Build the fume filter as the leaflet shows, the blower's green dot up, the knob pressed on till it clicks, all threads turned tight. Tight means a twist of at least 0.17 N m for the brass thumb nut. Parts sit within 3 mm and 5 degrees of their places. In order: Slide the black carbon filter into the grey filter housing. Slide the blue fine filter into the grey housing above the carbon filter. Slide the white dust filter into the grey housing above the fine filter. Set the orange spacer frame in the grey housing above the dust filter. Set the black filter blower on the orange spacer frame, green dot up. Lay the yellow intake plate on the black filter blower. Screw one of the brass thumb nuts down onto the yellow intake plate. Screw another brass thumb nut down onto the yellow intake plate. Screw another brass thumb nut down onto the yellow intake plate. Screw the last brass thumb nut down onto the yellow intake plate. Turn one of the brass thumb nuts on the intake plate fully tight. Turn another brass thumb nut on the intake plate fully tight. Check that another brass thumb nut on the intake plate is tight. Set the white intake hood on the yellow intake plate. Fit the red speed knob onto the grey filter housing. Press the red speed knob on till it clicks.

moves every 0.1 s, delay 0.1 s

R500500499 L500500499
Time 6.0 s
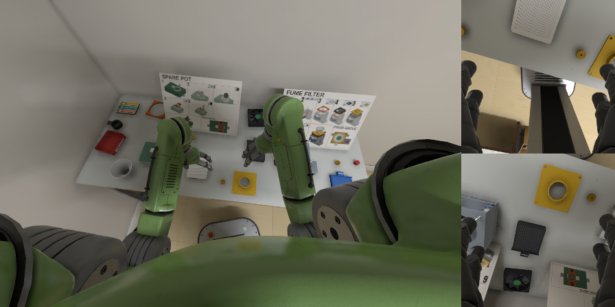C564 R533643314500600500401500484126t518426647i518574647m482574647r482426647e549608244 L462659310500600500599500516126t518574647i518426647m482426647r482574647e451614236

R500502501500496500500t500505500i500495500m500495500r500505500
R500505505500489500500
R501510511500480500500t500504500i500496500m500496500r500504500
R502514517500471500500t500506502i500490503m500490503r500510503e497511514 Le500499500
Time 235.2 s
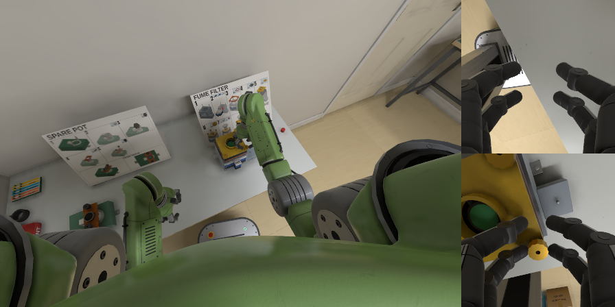C564 R519672345500600500599500514017t518483647i518516646m482518647r482481647e541614272 L446667272500600500502500600037t519526646i518474647m482474647r482526647e454619197

R501500499500503500500t500503498i500494498m500493497r500508497
R503500499500515500500t500507496i500488495m500487494r500515494
R506500499501536500500t500511495i500482492m500480492r500522491
R508499498501552500500
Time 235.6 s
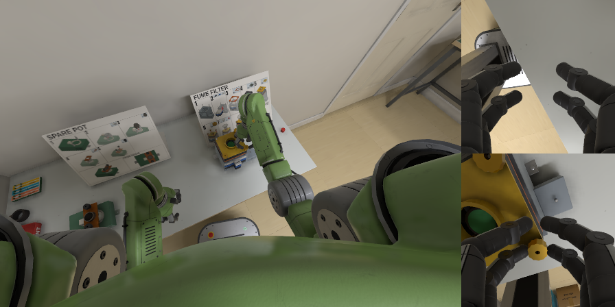C564 R519672345500600500600500498002t518489644i518507643m482517646r482481646e541615271 L446667272500600500502500600037t519526646i518474647m482474647r482526647e454619197

R509499496500557500500i500493497m500481492
R508499495499558500500t500498501i500502501m500490496r500511496
R507499493500559500500t500494503i500508504m500496499r500505499
R506499492500559499500i500508503
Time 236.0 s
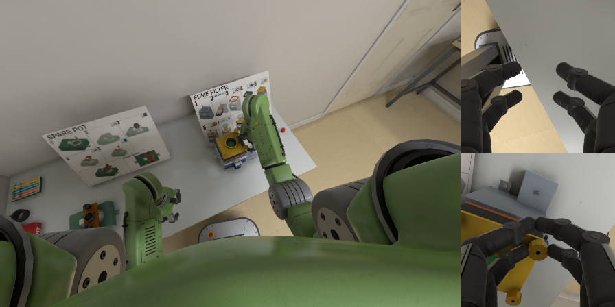C564 R523672343500600500566500425000t518490644i518505642m482518646r482482646e542619270 L446667272500600500502500600037t519526646i518474647m482474647r482526647e454619197

R504499491500558500500t500499501i500503501m500492498r500509498
R502500490499558500500t500506497i500492496m500484494r500516494
R500500490499558500500t500510495i500486493m500479491r500521491
R498500491500558500500
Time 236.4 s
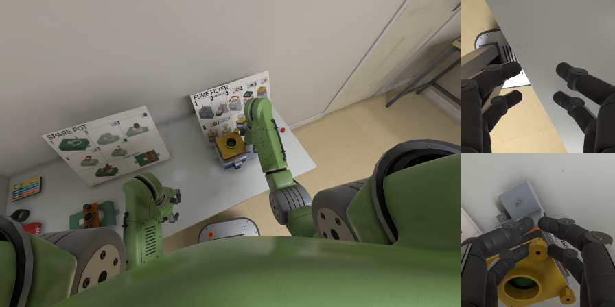C564 R524672340500600500488500401000t518490644i518506643m482517646r482482647e543623267 L446667272500600500502500600037t519526646i518474647m482474647r482526647e454619197

R496500491500559500500t500502500i500497499m500484494r500516494
R495499492500559500500t500495502i500507503m500494498r500506498
R493499494499558500500t500494503i500508504m500495499r500505499
R492500496499558500500t500495502i500507503
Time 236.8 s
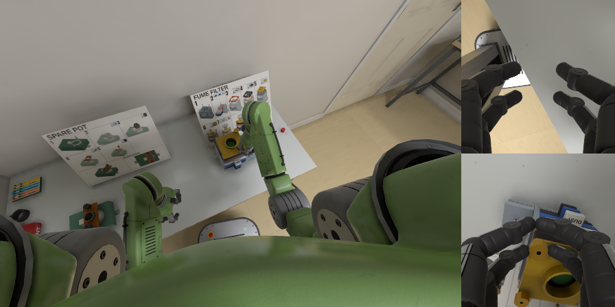C564 R522672337500600500418500443001t518489644i518507643m482518647r482482646e543627265 L446667272500600500502500600037t519526646i518474647m482474647r482526647e454619197

R492500497500559500500t500503499i500497499m500487496r500512496
R491500499500559500500t500509496i500487494m500480492r500519492
R491500501500558501500t500509496i500487494m500479491r500520492
R492500503500558501500m500479491
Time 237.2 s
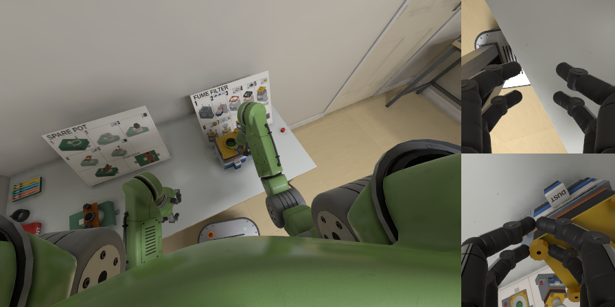C564 R518672336500600500403500524000t518491643i518504642m482518647r482483646e542630266 L446667272500600500502500600037t519526646i518474647m482474647r482526647e454619197

R493499505500559500500t500498501i500502501m500489496r500511496
R495499504500546500500t500494502i500508503m500495498r500504498
R498499502500523500500
Rt500499500i500503500m500491497r500508497
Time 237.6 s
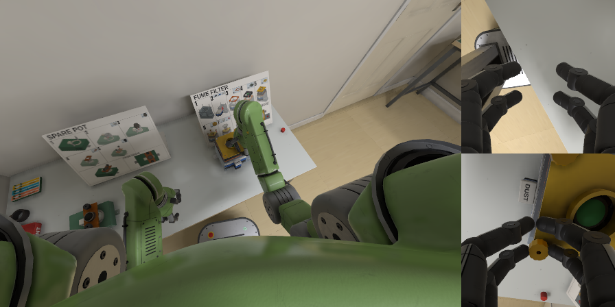C564 R515672338500600500443500582004t518488645i518508644m482518647r482482646e541633269 L446667272500600500502500600037t519526646i518474647m482474647r482526647e454619197

Rt500506497i500492496m500484494r500516494
Rt500510496i500487494m500479492r500521492
hold
Rt500504498i500493497
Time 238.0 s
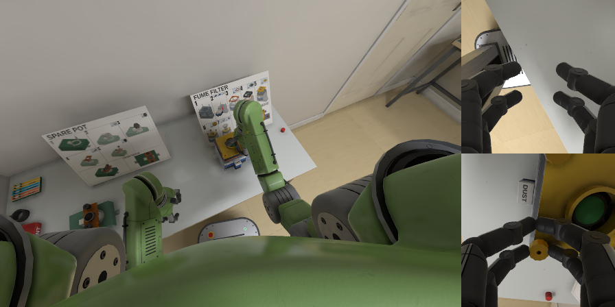C564 R515672338500600500444500583000t518492643i518504642m482518646r482483646e540633269 L446667272500600500502500600037t519526646i518474647m482474647r482526647e454619197

Rt500499501i500501501m500487496r500512496
Rt500496502i500504502m500490497r500509497
R501500499500498500500t500493502i500509503m500495498r500504498
R503500498500487500500t500490502i500514503m500501499r500498499
R505500496500466500500t500490502i500515503m500504500r500495500
R507500495500449500500m500504500
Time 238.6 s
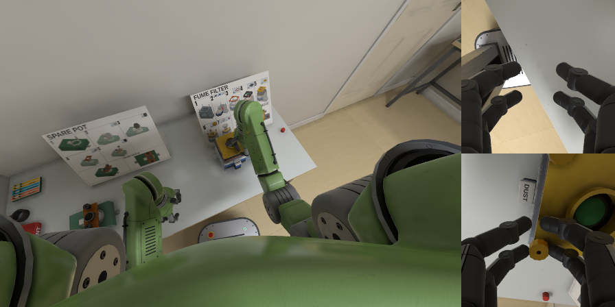C564 R515672338500600500441500581007t518486645i518510644m482519647r482482646e541633269 L446667272500600500502500600037t519526646i518474647m482474647r482526647e454619197

R508500495500442500500
R509499496500441500500
R509499498500441500500t500499500
R509500501500442500500
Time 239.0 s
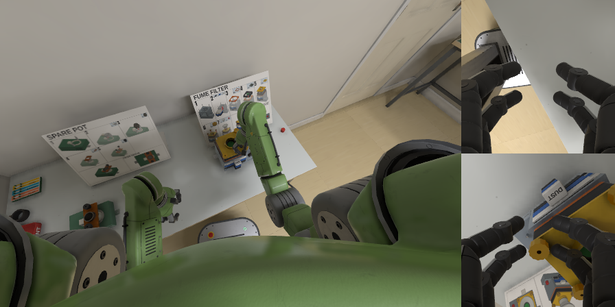C564 R519672336500600500401500512028t518478647i518522646m482523647r482478646e542631266 L446667272500600500502500600037t519526646i518474647m482474647r482526647e454619197

R509500503500442500500
R508500504500441500500
R506500505500441500500
R505500507501441500500
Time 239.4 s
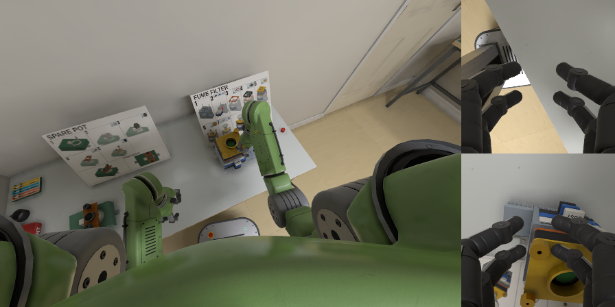C564 R522672337500600499419499442029t518477647i518522646m482523647r482478646e543627266 L446667272500600500502500600037t519526646i518474647m482474647r482526647e454619197

R503499508501441500500
R501499508501441500500
R499499508500441500500
R498499508500442500500
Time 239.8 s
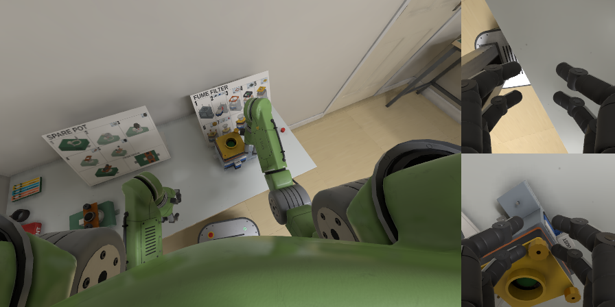C564 R524672341500600500502500400029t518477647i518522646m482523647r482478646e543624268 L446667272500600500502500600037t519526646i518474647m482474647r482526647e454619197

R496499507501442500500
R494499506501441500500
R493499504500441500500
R493499503500442500500
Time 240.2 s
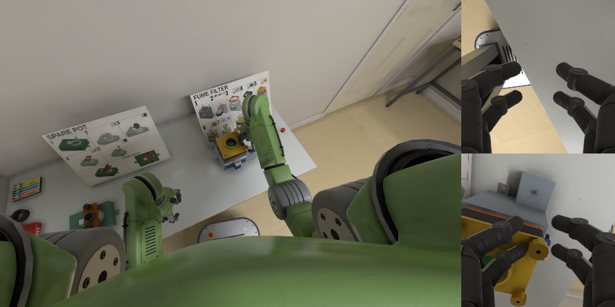C564 R522672344500600500576500435029t518477647i518522646m482523647r482478646e542620270 L446667272500600500502500600037t519526646i518474647m482474647r482526647e454619197

R492500501500442500500
R493500500501452500500
R496499499501474501500
R499499499500492501500
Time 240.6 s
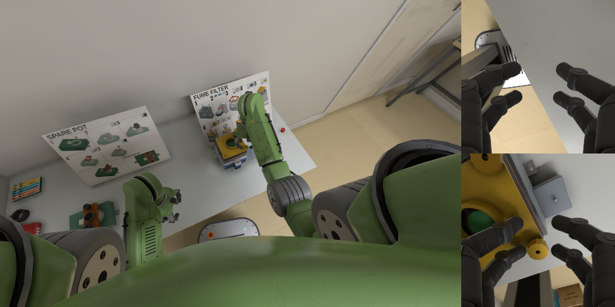C564 R519672345501600500600499509029t518477647i518522646m482523647r482478646e541617271 L446667272500600500502500600037t519526646i518474647m482474647r482526647e454619197

hold
hold
R501500500500502500500t500505500i500496500m500495500r500504500
R501501500r500509500
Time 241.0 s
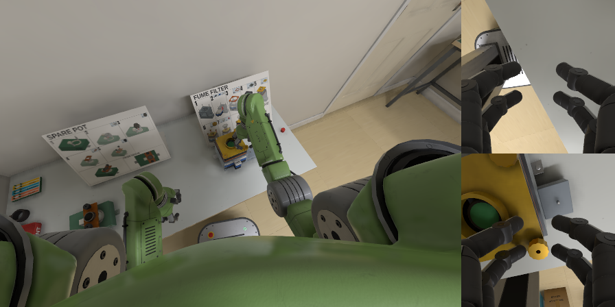C564 R518672345500600500599500516029t518477647i518522646m482523647r482478646e541616272 L446667272500600500502500600037t519526646i518474647m482474647r482526647e454619197

R501500500500503500500t500505500i500495500m500495500r500505500
Rt500505500i500495500m500495500r500499500
R501499500500503500500t500505500i500495500m500499500
R502500499500506500500t500501500i500499500m500498499r500502499
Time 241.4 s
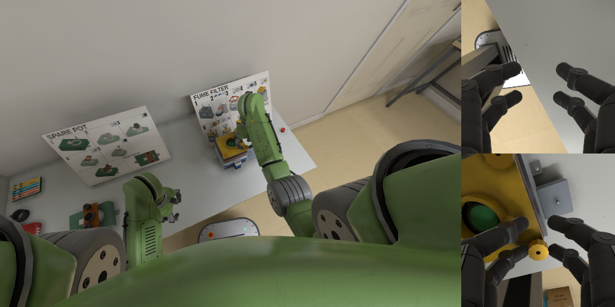C564 R519672345500600500599500513017t518484647i518517646m482519647r482481647e541617272 L446667272500600500502500600037t519526646i518474647m482474647r482526647e454619197

R504500499500525500500t500502498i500495498m500493497r500509497
R507500498500545500500t500506497i500489495m500486495r500516495
R509499497500556500500t500511495i500483492m500480492r500522492
R509499495500558500500i500487494m500480492
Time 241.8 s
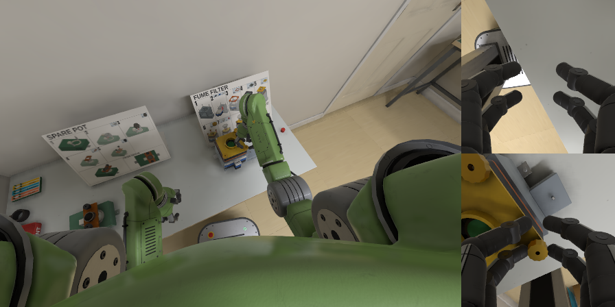C564 R520672345500600500598500478007t518488645i518511644m482517646r482481646e541618271 L446667272500600500502500600037t519526646i518474647m482474647r482526647e454619197

R508499494500559499500i500493497r500521492
R506499492500558499500t500499500i500502501m500489496r500512496
R504499491500558500500t500494503i500508504m500496499r500506499
R503499491500559500500t500495502i500508503
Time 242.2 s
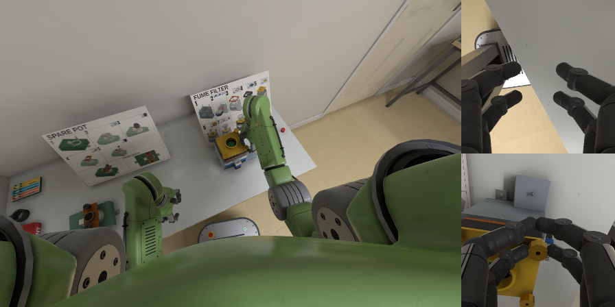C564 R523672343500600500549500413000t518492643i518505642m482517646r482482646e543622269 L446667272500600500502500600037t519526646i518474647m482474647r482526647e454619197

R501500490500558500500t500499501i500503501m500492497r500509497
R499500490500558500500t500506497i500492496m500484493r500517493
R497500491499558500500t500510496i500486494m500479491r500521491
R495500492499559500500i500489495
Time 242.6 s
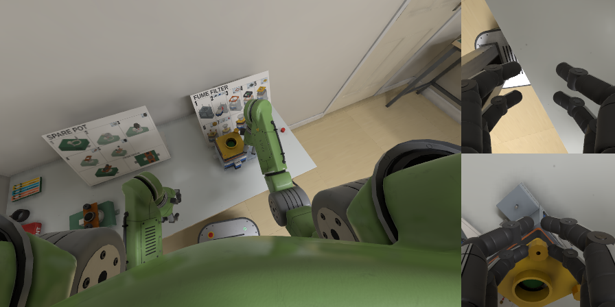C564 R524672339500600501467501405003t518490645i518509644m482518646r482482647e543626266 L446667272500600500502500600037t519526646i518474647m482474647r482526647e454619197

R494499493500559500500t500502499i500497499m500483494r500516494
R493499494500558500500t500495502i500507503m500494498r500506498
R492499496500558501500t500494502i500508503m500495499r500505499
R491499498500559501500
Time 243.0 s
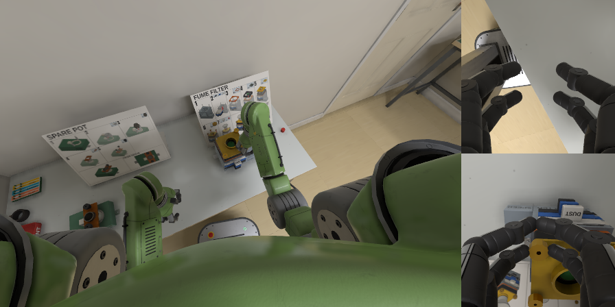C564 R521672336500600500408500462000t518492644i518506643m482518647r482482646e543630265 L446667272500600500502500600037t519526646i518474647m482474647r482526647e454619197

R491500500500559500500t500502499i500497499m500487496r500512496
R492500502500558500500t500509496i500487495m500479492r500519492
R493499504500558500500t500509496i500486494m500478491r500521491
R494499505500554501500i500491496m500479491
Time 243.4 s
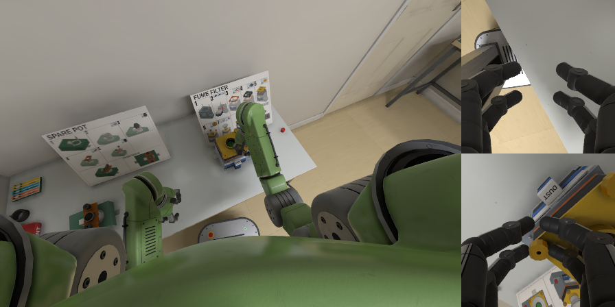C564 R517672336500600500410500544000t518491644i518507643m482518647r482483647e541633267 L446667272500600500502500600037t519526646i518474647m482474647r482526647e454619197

R497499503500535501500t500498501i500502501m500488496r500511496
R499499501500514500500t500494503i500508503m500495499r500504499
Rt500495502m500494498
Rt500499500i500503500m500491496r500508497
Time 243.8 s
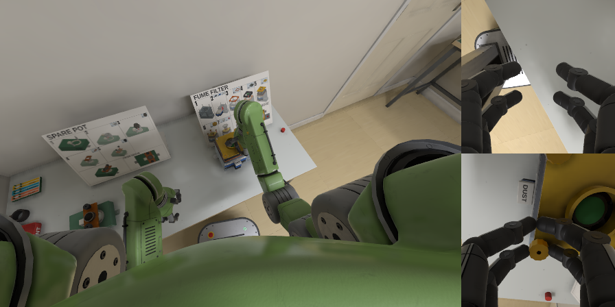C564 R515672338500600500444500583001t518490644i518507643m482518647r482482647e540635269 L446667272500600500502500600037t519526646i518474647m482474647r482526647e454619197

R501500499t500506497i500492496m500483493r500516493
Rt500510496i500487494m500479491r500521491
Rt500507497
Ri500494497m500480492r500519492
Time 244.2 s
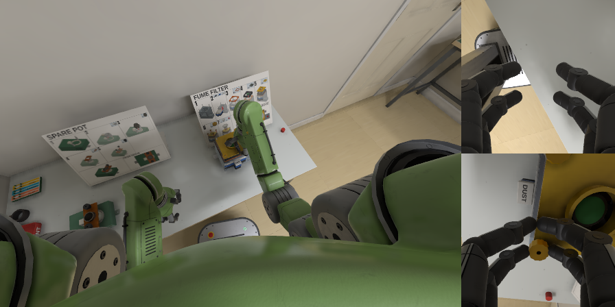C564 R515672338500600500444500583000t518493643i518505642m482518646r482483646e540635269 L446667272500600500502500600037t519526646i518474647m482474647r482526647e454619197

R501499499500498500500t500498500i500501500m500487495r500512495
R502499498500490500500t500489503i500512504m500498499r500501499
R505499496500470500500t500485503i500517504m500504500r500495500
R507499495500452500500i500515504m500505500r500495501
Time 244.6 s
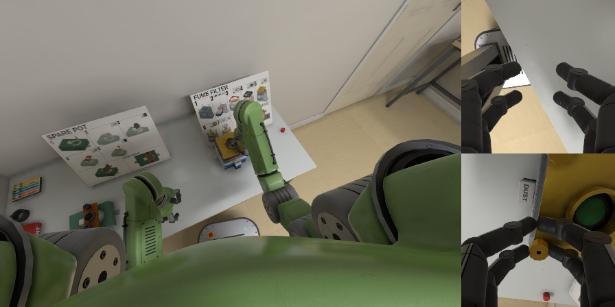C564 R516672337500600500439500579002t518489644i518508643m482518646r482482646e541634269 L446667272500600500502500600037t519526646i518474647m482474647r482526647e454619197

R508500495500443500500t500494501r500495501
R509500496500441500500r500498500
R509500498500441500500
R509499500500441500500m500499500
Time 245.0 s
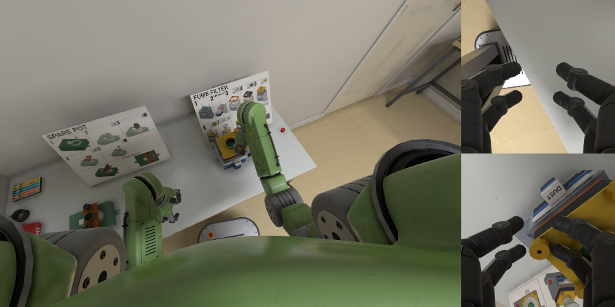C564 R519672336500600500401500516029t518478646i518522647m482523647r482477647e542632266 L446667272500600500502500600037t519526646i518474647m482474647r482526647e454619197

R508499503500441500500m500499500
R507500504500442500500
R507500505500442500500
R505499506500441500500
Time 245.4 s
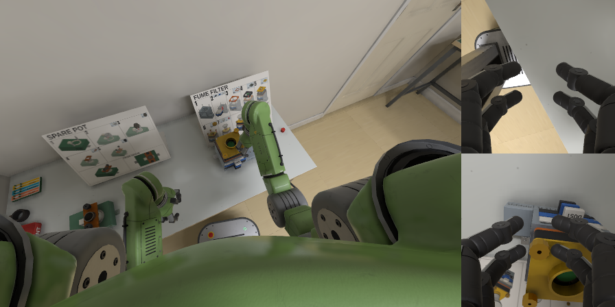C564 R522672337500600500417500445029t518477646i518522647m482522646r482477646e543629266 L446667272500600500502500600037t519526646i518474647m482474647r482526647e454619197

R503499507501441500500
R502500508501442500500
R500500508500442500500
R498499508500441500500
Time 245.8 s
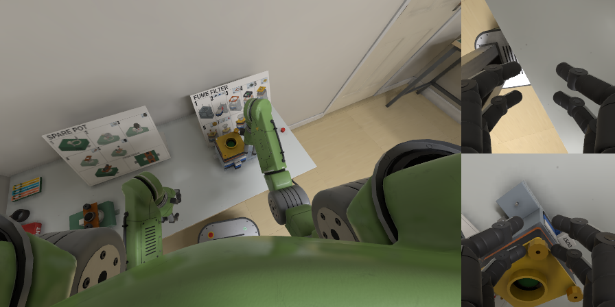C564 R524672340500600500497500400029t518477646i518522647m482522646r482477646e543625268 L446667272500600500502500600037t519526646i518474647m482474647r482526647e454619197

R497499508501441500500
R495499507501442500500
R493499505500442500500e498487504 Le500501500
R492499503500441500500
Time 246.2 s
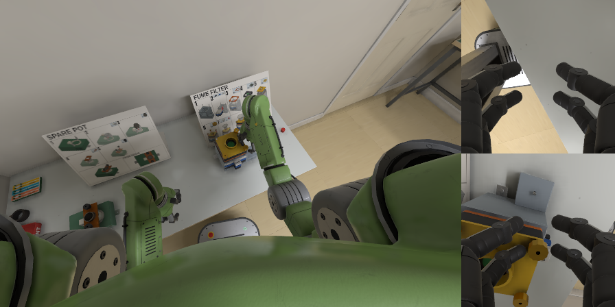C564 R522672344501600500573499432029t518477646i518522647m482522646r482477646e542622270 L446667272500600500502500600037t519526646i518474647m482474647r482526647e454619197

R492500501501441501500
R493500500500448501500
R496499499500470500500
hold
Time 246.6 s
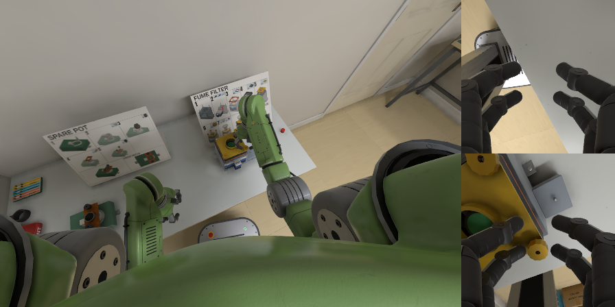C564 R519673345500600500600500499029t518477646i518522647m482522646r482477646e541618271 L446668272500600500502500600037t519526646i518474647m482474647r482526647e454621197

hold
hold
R501500500t500503500i500496500m500496500r500503500
R501500500500502500500t500509500i500495500m500495500r500509500
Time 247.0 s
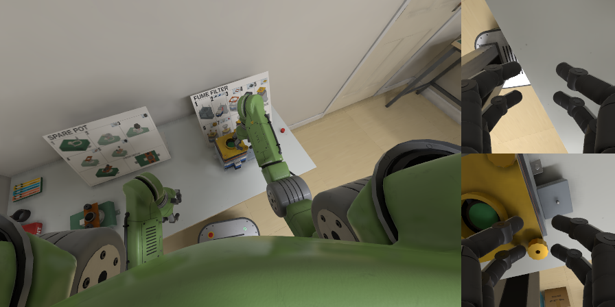C564 R519673345500600500599500516029t518477646i518522647m482522646r482477646e541618272 L446668272500600500502500600037t519526646i518474647m482474647r482526647e454621197

R500500500500503500500t500505500i500495500m500495500r500504500
Rt500505500i500495500m500495500r500499500
R501500499501502500500t500503500i500495500m500499500
R502500499500506500500t500503499i500495498m500494498r500507498
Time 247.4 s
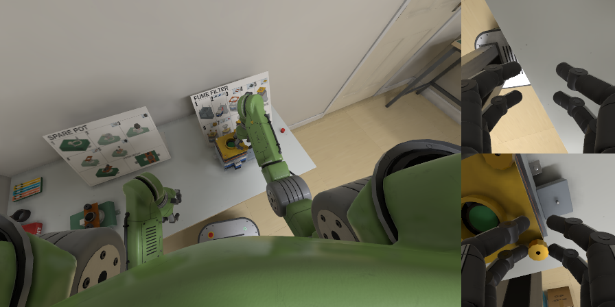C564 R519673345500600500599500513015t518485646i518516647m482518647r482480647e541618272 L446668272500600500502500600037t519526646i518474647m482474647r482526647e454621197

R505500499500525500500t500507497i500490495m500488495r500515495
R507500499500546500500t500511495i500485492m500481492r500521492
R508499497500556500500i500487494m500481492r500522492
R509499495500558500500r500521492
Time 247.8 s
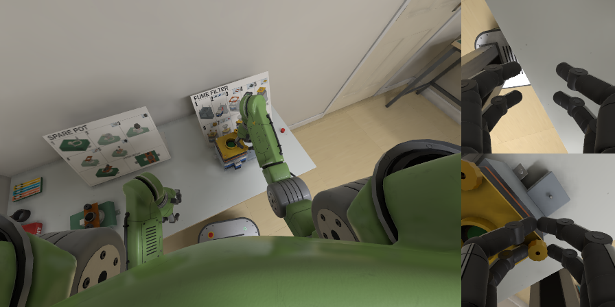C564 R521673345500600500595500468000t518493643i518505642m482517646r482482646e541619271 L446668272500600500502500600037t519526646i518474647m482474647r482526647e454621197

R508499493500559500500t500498501i500502502m500490497r500511497
R506499492500559500500t500494502i500508504m500496499r500505499
R505499491500558500500m500496499
R503500491500558500500t500499500i500502500m500493497r500509497
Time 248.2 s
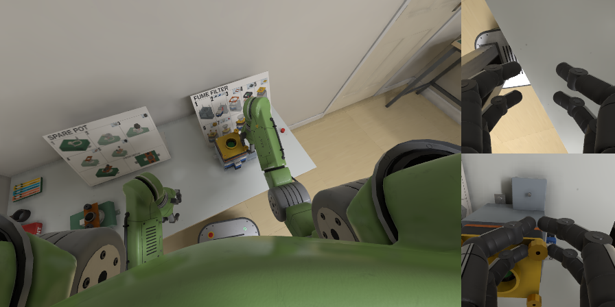C564 R523673342500600500539500408004t518489645i518509644m482518647r482481647e543623269 L446668272500600500502500600037t519526646i518474647m482474647r482526647e454621197

R501500491500558500500t500506498i500492496m500485494r500517494
R499499491499558500500t500510496i500486493m500480491r500521491
R497499491499558500500i500489496m500480492
R495499492500559500500t500502499i500497499m500484494r500516494
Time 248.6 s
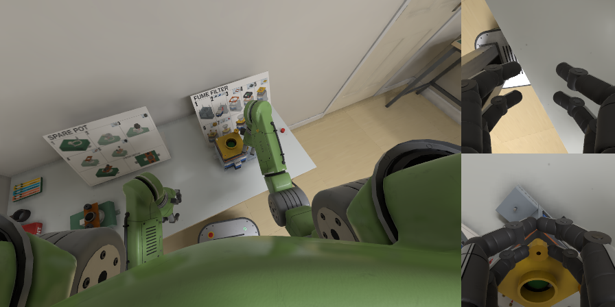C564 R523673338500600500457500410000t518493643i518505642m482518646r482483646e543627266 L446668272500600500502500600037t519526646i518474647m482474647r482526647e454621197

R494499493500559500500t500495502i500507503m500494498r500505498
R493499494500558500500t500494502i500508503m500495499r500504499
R492499496500558500500
R491500498500558500500t500503499i500497499m500488496r500512496
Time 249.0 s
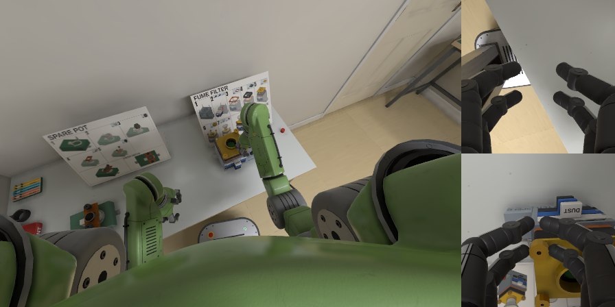C564 R521673336500600500404500472007t518488645i518511645m482519647r482482647e543631265 L446668272500600500502500600037t519526646i518474647m482474647r482526647e454621197

R491500501500558501500t500509496i500487494m500480492r500519492
R492500502500558501500t500509496i500486494m500479491r500520492
R493499504500559500500i500491496
R494499505500555500500t500498501i500502501m500489496r500510496
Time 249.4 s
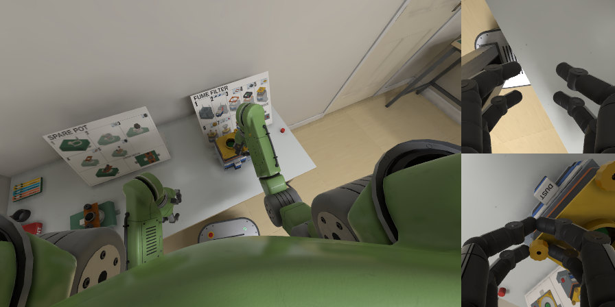C564 R517673336500600500415500553000t518493643i518505642m482518646r482483646e542634267 L446668272500600500502500600037t519526646i518474647m482474647r482526647e454621197

R496499504500535501500t500494502i500508503m500495498r500504499
R499499501500514501500
Rt500499501i500503501m500492498r500508498
Rt500506498i500492497m500484494r500516494
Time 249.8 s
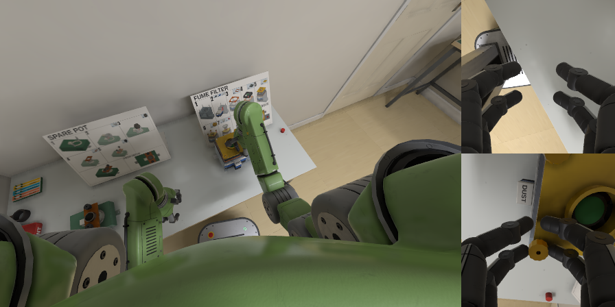C564 R515673338500600500444500583007t518488645i518511645m482519646r482482647e540635269 L446668272500600500502500600037t519526646i518474647m482474647r482526647e454621197

Rt500510496i500486494m500479492r500521492
Ri500489495
R501499499500499500500t500503498i500495497m500482493r500517493
R501499500500498500500t500496501i500504501m500491497r500508497
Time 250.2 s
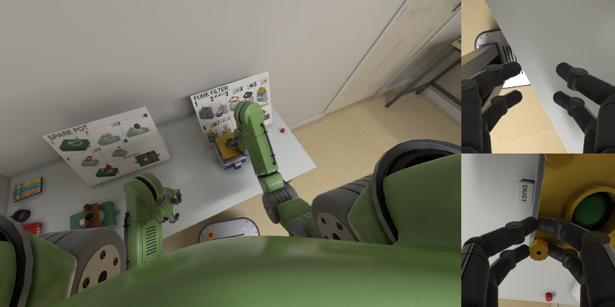C564 R515673338499600500444500583000t518493643i518505642m482518646r482483646e541635269 L446668272500600500502500600037t519526646i518474647m482474647r482526647e454621197

R503500498500485500500t500487503i500514504m500501500r500498500
R505499496500463500500t500486503i500517504m500505500r500495500
R507500494500447500500m500505500r500495500
R508500495500442500500r500496500
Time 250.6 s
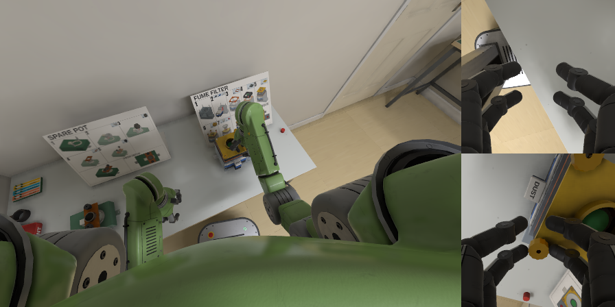C564 R517673337499600500419500558022t518480646i518518646m482521647r482479647e541634268 L446668272500600500502500600037t519526646i518474647m482474647r482526647e454621197

R509500497501442500500m500501500r500498500
R509499499500441500500
R509499501500441500500r500501500
R508499503500441500500
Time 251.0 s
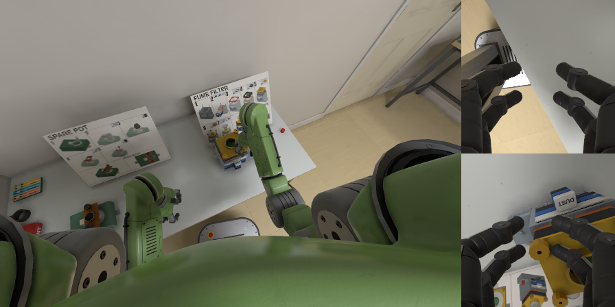C564 R520673336500600499403499478028t518478646i518522646m482523647r482477647e542632266 L446668272500600500502500600037t519526646i518474647m482474647r482526647e454621197

R508500504500442500500
R506500506501442500500
R505500507501441500500
R503499508501441500500
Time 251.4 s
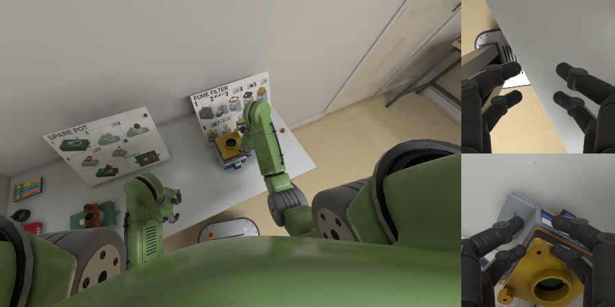C564 R523673338500600500452500412028t518478646i518522646m482523647r482478647e543629266 L446668272500600500502500600037t519526646i518474647m482474647r482526647e454621197

R501499508500441500500
R500500508500442499500
R498499507501442500500
R496499507501441500500
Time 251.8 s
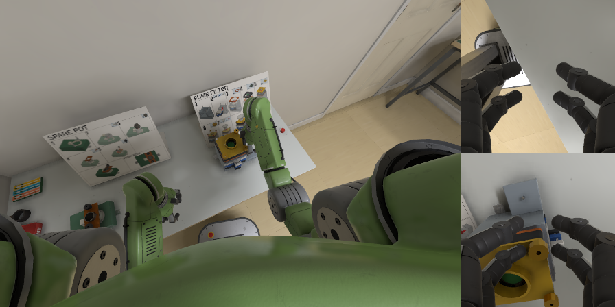C564 R523673342501600499534499406028t518478646i518522646m482523647r482478647e542625269 L446668272500600500502500600037t519526646i518474647m482474647r482526647e454621197

R494499506500441500500
R493499504500441500500
R492499502500442501500
R492500501501442501500
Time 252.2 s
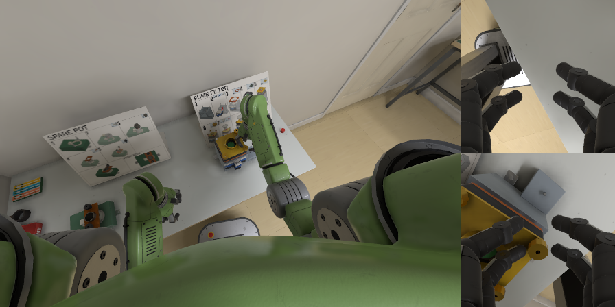C564 R521673344501600499593499464028t518478646i518522646m482523647r482478647e541621271 L446668272500600500502500600037t519526646i518474647m482474647r482526647e454621197

R493500500501454500500
R497499499500476500500
hold
hold
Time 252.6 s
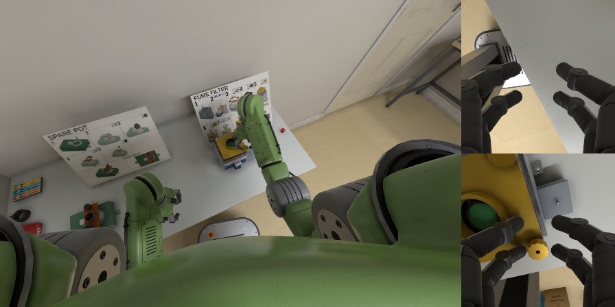C564 R519673345500600500599500516028t518478646i518522646m482523647r482478647e541619272 L446668272500600500502500600037t519526646i518474647m482474647r482526647e454621197

R500500500
hold
R500500499
R500500499501501500500t500504500i500495500m500495500r500505500
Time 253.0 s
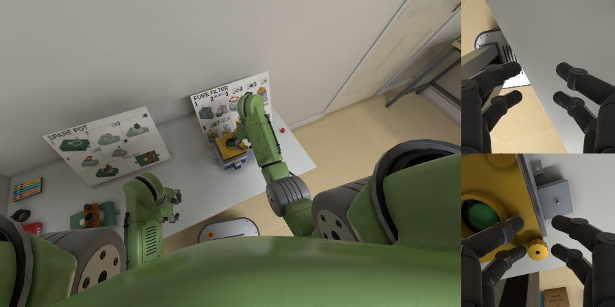C564 R518673345500600500599500516028t518478646i518522646m482523647r482478647e541619272 L446668272500600500502500600037t519526646i518474647m482474647r482526647e454621197

R500500500501502500500i500491500
R501500500500502500500t500504500i500496500m500495500r500505500
R501499500500502500500t500504500i500496500m500495500r500500499
R501499500500503500500t500504501i500497501m500499500r500500499
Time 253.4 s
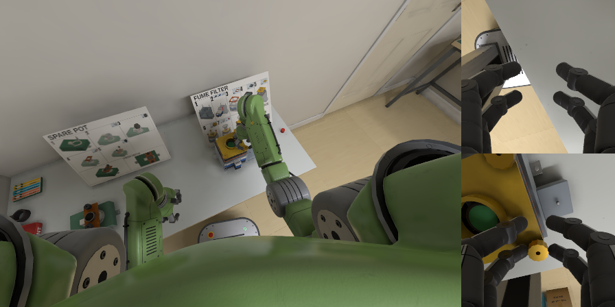C564 R519673345500600500599500514018t518482646i518516646m482519647r482481647e541619272 L446668272500600500502500600037t519526646i518474647m482474647r482526647e454621197

Rt500499500i500499500m500498499r500502499
R502500499500514500500t500502498i500495498m500493497r500508498
R506500498500536500500t500507497i500489495m500486495r500515496
R509499497500552500500t500512495i500483492m500479491r500521492
